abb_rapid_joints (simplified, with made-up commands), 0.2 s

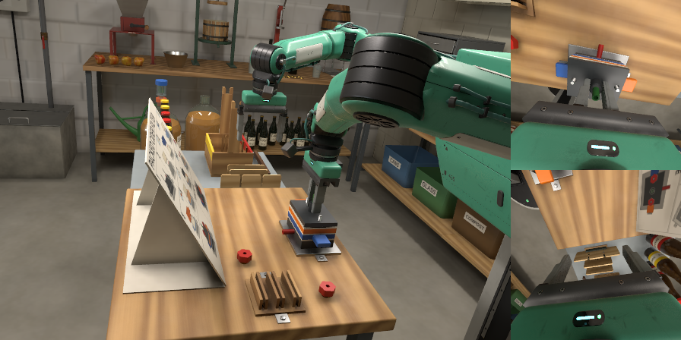R joints 115 71 -117 115 -85 84 -52, 499 -400 177, 0 0 -100, 100 6 0, 100. L joints 102 -9 -111 99 98 -66 109, 397 -170 92, 1 0 -100, 8 -100 0, 23. Torso joints 664. Camera 708 642 529, -18 -90 -39, -98 15 10
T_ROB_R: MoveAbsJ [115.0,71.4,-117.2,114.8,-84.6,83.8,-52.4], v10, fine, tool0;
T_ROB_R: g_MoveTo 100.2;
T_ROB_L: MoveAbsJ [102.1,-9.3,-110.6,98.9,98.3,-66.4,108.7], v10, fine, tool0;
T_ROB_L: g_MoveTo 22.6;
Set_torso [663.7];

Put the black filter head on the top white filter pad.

T_ROB_R: MoveAbsJ [113.7,65.6,-118.1,115.4,-84.2,80.3,-46.3], v300, fine, tool0;
T_ROB_L: MoveAbsJ [102.1,-9.2,-110.5,98.9,98.5,-66.6,108.6], v10, fine, tool0;
T_ROB_L: g_MoveTo 35.6;
Set_torso [661.6];
